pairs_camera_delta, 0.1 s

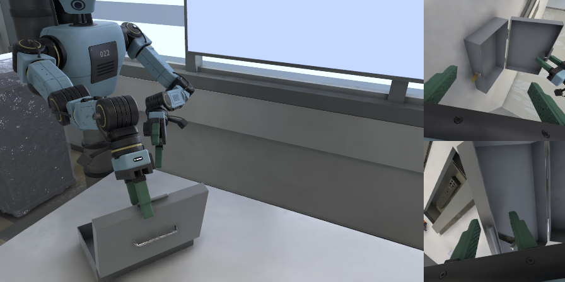R -141 144 732, 25 97 1, -48 11 87, 45. L -167 37 1086, 6 79 -60, 5 -61 -79, 110. Camera 653, 1 -90 -43

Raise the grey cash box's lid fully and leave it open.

R: position x=+0 y=+0 z=+0 rotation rx=+0.3 ry=-0.6 rz=+0.2 grip=+40 | L: position x=+0 y=+0 z=+0 grip=+1
